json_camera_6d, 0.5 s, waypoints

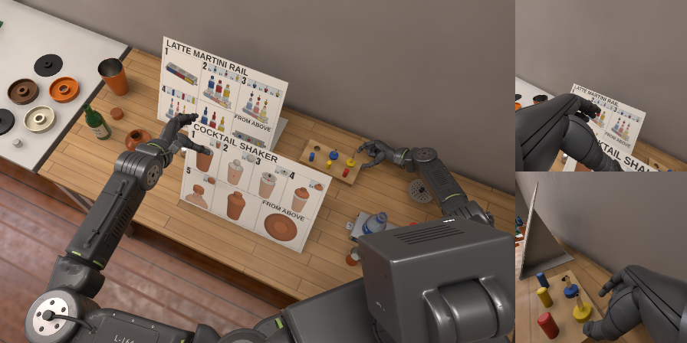R 337 -43 1327, -72 40 57, -17 -89 42, 26, tips 12 12 105, 13 66 105, 5 36 62, -8 34 55, -18 33 50. L -135 -87 959, 72 2 69, 35 85 -39, 81, tips 13 10 103, 18 -89 104, 3 -90 105, -11 -90 102, -23 -88 86. Base. Camera 1243, 0 -42 -91
{"right": {"position": [0.337, -0.043, 1.327], "rotation": [-0.677, -0.199, -0.709, -0.173, -0.892, 0.416], "gripper": 0.026, "thumb": [0.012, 0.012, 0.105], "index": [0.013, 0.066, 0.105], "middle": [0.005, 0.036, 0.062], "ring": [-0.008, 0.034, 0.055], "little": [-0.018, 0.033, 0.050]}, "left": {"position": [-0.135, -0.087, 0.959], "rotation": [0.600, -0.524, -0.604, 0.350, 0.851, -0.391], "gripper": 0.081, "thumb": [0.013, 0.010, 0.103], "index": [0.018, -0.089, 0.104], "middle": [0.003, -0.090, 0.105], "ring": [-0.011, -0.090, 0.102], "little": [-0.023, -0.088, 0.086]}, "base": [0.000, 0.000, 0.000]}

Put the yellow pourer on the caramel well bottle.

{"right": {"position": [0.308, -0.030, 1.342], "rotation": [-0.665, -0.208, -0.718, -0.174, -0.891, 0.419], "gripper": 0.026, "thumb": [0.012, 0.012, 0.105], "index": [0.013, 0.066, 0.106], "middle": [0.005, 0.036, 0.062], "ring": [-0.008, 0.034, 0.054], "little": [-0.018, 0.033, 0.049]}, "left": {"position": [-0.135, -0.087, 0.959], "rotation": [0.599, -0.524, -0.605, 0.350, 0.851, -0.391], "gripper": 0.081, "thumb": [0.013, 0.010, 0.103], "index": [0.018, -0.089, 0.104], "middle": [0.003, -0.090, 0.106], "ring": [-0.011, -0.090, 0.102], "little": [-0.024, -0.088, 0.086]}, "base": [0.000, 0.000, 0.000]}
